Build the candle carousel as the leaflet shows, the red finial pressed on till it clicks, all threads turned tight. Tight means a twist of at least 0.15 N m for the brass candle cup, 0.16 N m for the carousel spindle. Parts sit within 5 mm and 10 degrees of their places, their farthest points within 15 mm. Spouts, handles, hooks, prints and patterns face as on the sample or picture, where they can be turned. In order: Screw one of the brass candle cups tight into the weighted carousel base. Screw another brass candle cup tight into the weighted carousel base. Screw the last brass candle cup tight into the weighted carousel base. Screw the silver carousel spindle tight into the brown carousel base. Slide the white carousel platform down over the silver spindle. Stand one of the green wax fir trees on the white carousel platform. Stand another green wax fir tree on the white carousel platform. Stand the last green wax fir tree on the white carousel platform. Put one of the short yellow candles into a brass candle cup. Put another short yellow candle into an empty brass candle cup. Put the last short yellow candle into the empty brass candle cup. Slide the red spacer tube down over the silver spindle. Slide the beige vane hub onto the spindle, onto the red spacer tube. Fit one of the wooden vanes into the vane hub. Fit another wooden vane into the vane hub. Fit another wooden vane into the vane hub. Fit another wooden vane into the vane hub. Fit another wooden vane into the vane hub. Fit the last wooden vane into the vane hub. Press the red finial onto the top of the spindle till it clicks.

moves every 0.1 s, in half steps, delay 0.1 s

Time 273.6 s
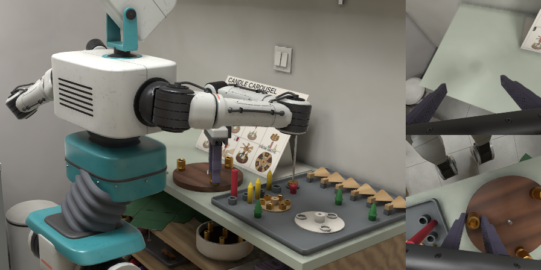C516 R511648636500600500461500592037e557582576 L429619734524587544588500452128e354603684

R500498500500392500500
R500500500500392500500
R500500500500390500500
R500500500500390500500
R500500500500392500500
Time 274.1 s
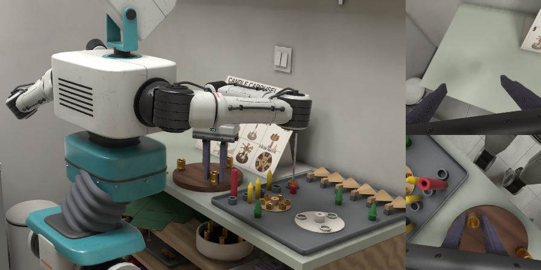C516 R511648636500600500401500513037e557579576 L429619734524587544588500452128e354603684

R500500500500400500500
R500500500500438500500
hold
hold
R500500500500500500497
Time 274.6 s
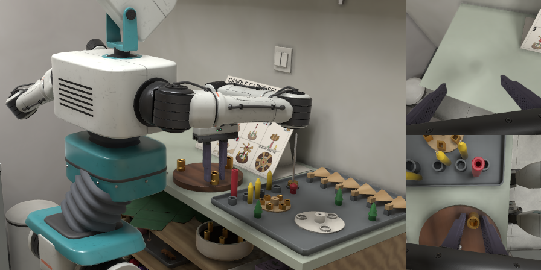C516 R511648636500600500410500456037e557578576 L429619734524587544588500452128e354603684

hold
hold
R500500500500500500497
hold
R500500500500500502497
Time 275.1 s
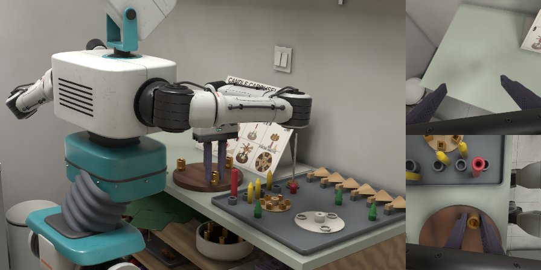C516 R511648636500600500410500456031e557578576 L429619734524587544588500452128e354603684

hold
R500500500500500500497
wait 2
R500500502500508500500e500490502
R500500502500546500500
R500500500500588500500
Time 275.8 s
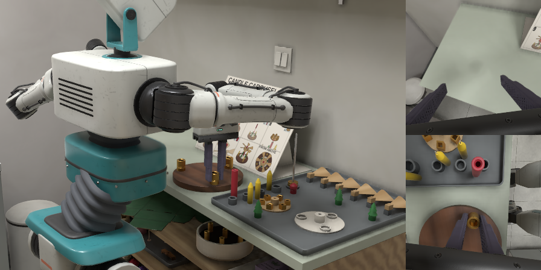C516 R511648636500600500407500462028e557578576 L429619734524587544588500452128e354603684

R500500500500606500500
R500500500500608500500
R500502502500608500500
R500502502500608500500
R500502500500608500500e498504502
